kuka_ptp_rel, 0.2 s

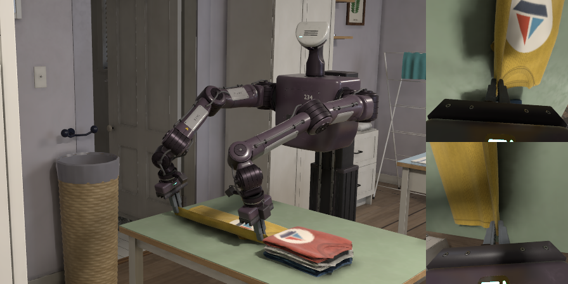R joints 93 5 -140 39 -76 50 -150, 573 -206 831, -31 0 -95, 95 0 -31, 6. L joints 91 2 -138 35 -79 49 29, 573 181 831, -31 0 -95, -95 0 31, 4. Torso joints 698. Base. Camera 1924 1282 1455, -70 -69 -19, -70 71 1

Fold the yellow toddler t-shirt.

R: PTP_REL {A1 0.70, A2 2.72, A3 3.77, A4 3.57, A5 1.07, A6 -4.85, A7 1.89}
R: GRIP(41.5)
L: PTP_REL {A1 1.06, A2 2.53, A3 3.11, A4 4.30, A5 1.74, A6 -4.23, A7 2.76}
L: GRIP(42.1)
